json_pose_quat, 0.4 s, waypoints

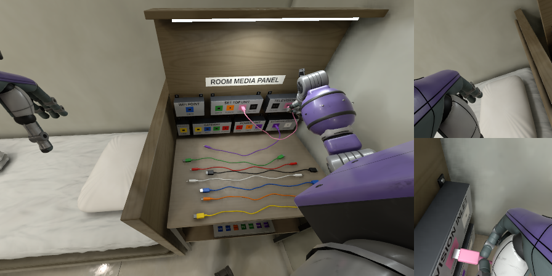R 440 -647 983, 52 0 -85, -46 -84 -29, 0, tips 16 37 107, 19 52 108, 6 45 63, -10 43 56. L 468 152 1187, 0 0 -100, -100 0 0, 96, tips 15 12 123, 21 -106 124, 4 -106 125, -13 -107 122. Base. Head -27 46. Camera 130 -36 1377, 62 -31 -72, -45 -89 0
{"right": {"position": [0.440, -0.647, 0.983], "rotation": [0.078, -0.924, 0.272, -0.259], "gripper": 0.000, "thumb": [0.016, 0.037, 0.107], "index": [0.019, 0.052, 0.108], "middle": [0.006, 0.045, 0.063], "ring": [-0.010, 0.043, 0.056]}, "left": {"position": [0.468, 0.152, 1.187], "rotation": [0.000, 0.707, -0.707, 0.001], "gripper": 0.096, "thumb": [0.015, 0.012, 0.123], "index": [0.021, -0.106, 0.124], "middle": [0.004, -0.106, 0.125], "ring": [-0.013, -0.107, 0.122]}, "base": [0.000, 0.000, 0.000], "head": [-0.467, 0.799]}

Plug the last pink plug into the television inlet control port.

{"right": {"position": [0.444, -0.649, 0.983], "rotation": [0.078, -0.923, 0.271, -0.260], "thumb": [0.019, 0.045, 0.103], "index": [0.020, 0.045, 0.104], "ring": [-0.010, 0.042, 0.056]}, "left": {"position": [0.468, 0.153, 1.187]}}
